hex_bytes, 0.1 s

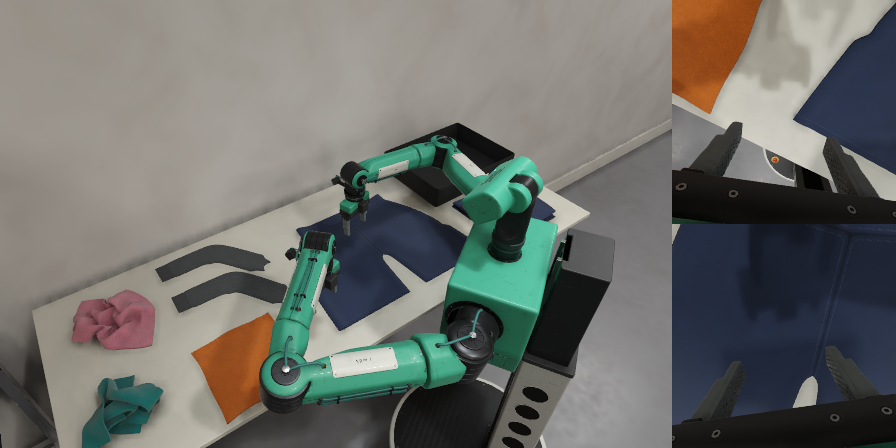R 33 1068 1238, 0 100 0, 60 0 80, 84. L -69 1031 876, 0 100 0, 60 0 80, 85. Base. Camera 2039, -2 65 76, 100 3 0

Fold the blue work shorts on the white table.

88A7F181A7F87F283145D7F483883380A81B83B46B800800800
